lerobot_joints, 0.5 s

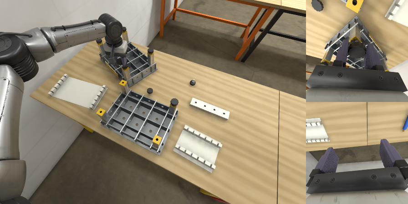R joints -32 128 15 101 119 -64 20, 481 -449 310, 0 0 -100, 0 -100 0, 94. L joints 98 46 -109 72 99 -79 -142, 627 379 230, 0 0 -100, -23 97 0, 37. Torso joints 373. Base. Head 23 60. Camera 222 26 706, 46 19 -87, 39 -92 0
{"right_j1.pos": -32.3, "right_j2.pos": 127.6, "right_j3.pos": 14.6, "right_j4.pos": 101.4, "right_j5.pos": 119.1, "right_j6.pos": -63.9, "right_j7.pos": 20.0, "right_grip.pos": 100, "left_j1.pos": 97.8, "left_j2.pos": 45.7, "left_j3.pos": -109.2, "left_j4.pos": 71.7, "left_j5.pos": 99.5, "left_j6.pos": -78.9, "left_j7.pos": -142.5, "left_grip.pos": 39, "t1.pos": 373.3, "forward.pos": 0.0, "left.pos": 0.0, "turn_left.pos": 0.0, "pan.pos": 23.0, "tilt.pos": 60.2}

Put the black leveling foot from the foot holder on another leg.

{"right_j1.pos": -32.3, "right_j2.pos": 127.5, "right_j3.pos": 14.6, "right_j4.pos": 101.4, "right_j5.pos": 119.0, "right_j6.pos": -63.7, "right_j7.pos": 20.0, "right_grip.pos": 100, "left_j1.pos": 97.8, "left_j2.pos": 45.6, "left_j3.pos": -109.2, "left_j4.pos": 71.5, "left_j5.pos": 99.5, "left_j6.pos": -79.1, "left_j7.pos": -142.6, "left_grip.pos": 0, "t1.pos": 373.3, "forward.pos": -0.9, "left.pos": -3.0, "turn_left.pos": 3.2, "pan.pos": 23.0, "tilt.pos": 60.2}
